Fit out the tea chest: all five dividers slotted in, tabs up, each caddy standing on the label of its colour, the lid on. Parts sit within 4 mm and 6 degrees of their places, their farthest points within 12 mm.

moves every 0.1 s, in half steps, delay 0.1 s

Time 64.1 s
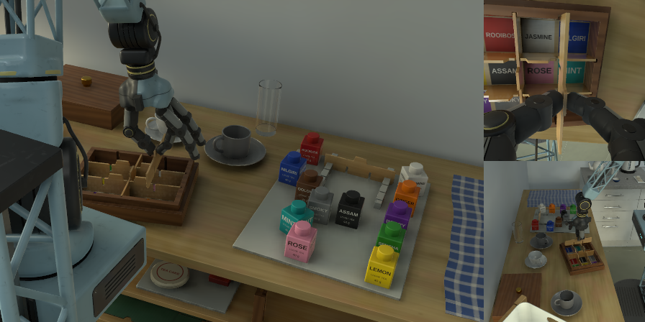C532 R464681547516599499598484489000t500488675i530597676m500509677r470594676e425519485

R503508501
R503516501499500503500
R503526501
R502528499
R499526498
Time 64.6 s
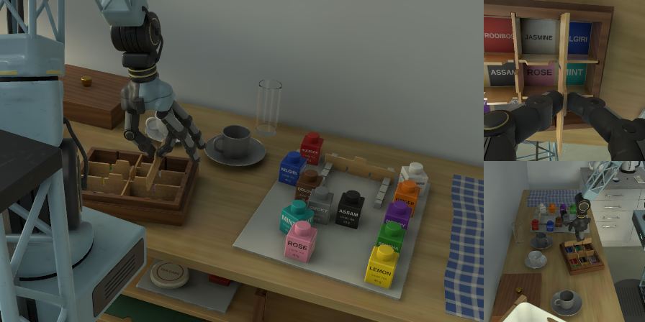C532 R464685547514599498598485490000t500488675i530597676m500509677r470594676e426522490

R500522500
R502524499
R502528499
R500530500
R500526500
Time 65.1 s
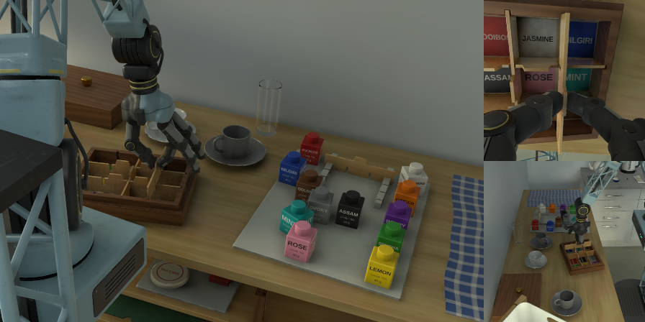C532 R464691547515599498598485489000t500488675i530597676m500509677r470594676e427525495

R498514501
R500504500
hold
hold
R500506500
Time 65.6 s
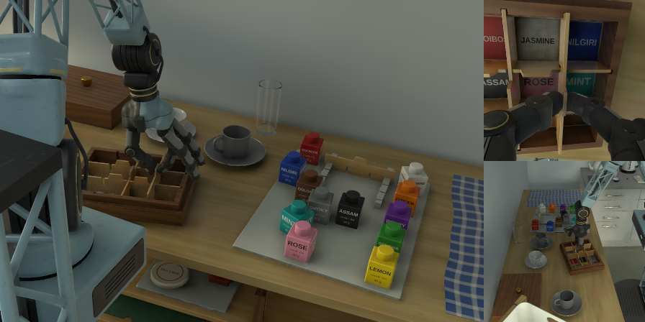C532 R464694547514599498598485490000t500488675i530597676m500509677r470594676e427526497

R499514498
R500518500
R500516500t500508497i500499500m500488495
R500508500t500503499m500496499
R500504500t500499500i500501500m500501500
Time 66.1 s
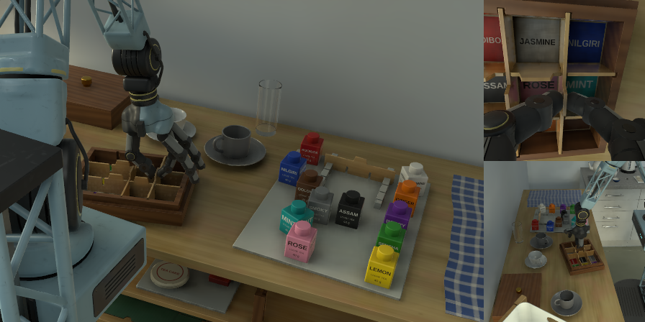C532 R464698547514599498598485490000t500488675i530596676m500510678r470594676e427528500

R500502500i500501500
Rt500499500
R500500500t500499500m500500499
R500494500t500497500m500502500
R502480499t500495500m500504500
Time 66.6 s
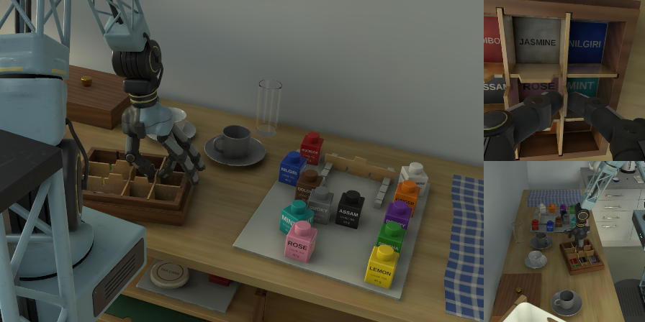C532 R464698547514599498598485490003t500486676i530598676m500512678r470594676e427528500

R504460500t500498500m500501500
R519436504t500497500i500512493m500503500r500514493
R538422509i500519488r500520489
R576438518500496500500i500520487m500503500r500522487
R608468525498492501500i500514490r500516489
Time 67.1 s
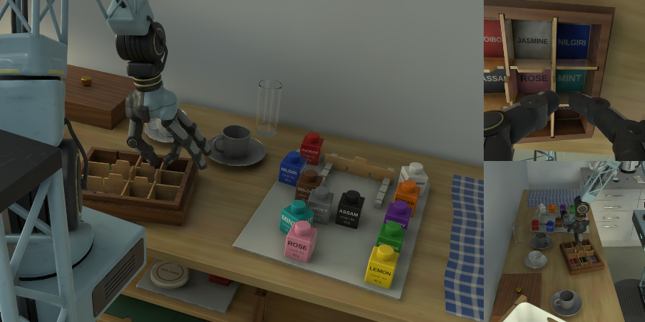C532 R469684549514599499598485490011t500482676i530610668m500515678r470609669e430521490

R620492529498478501500i500510492r500511491
R616500528500466500500i500506494r500507494
R606500524502458499500i500504496r500505496
R603500523502458499500
R602500525500456500500i500502499
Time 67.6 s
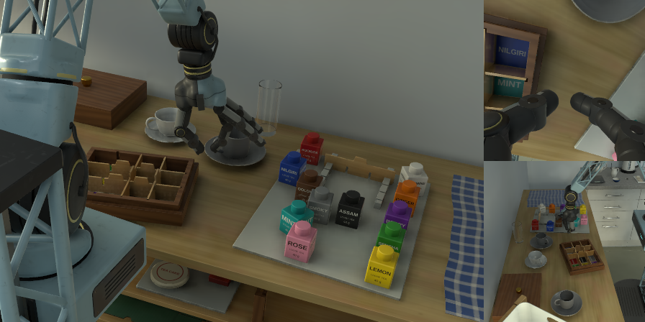C532 R498682555514599502598486515013t500481676i530623658m500517678r470624657e449525493

R602500525500456500500
R604500524503456501500
R604500524503456501500
R606500524502454499500
R608500525500452500500
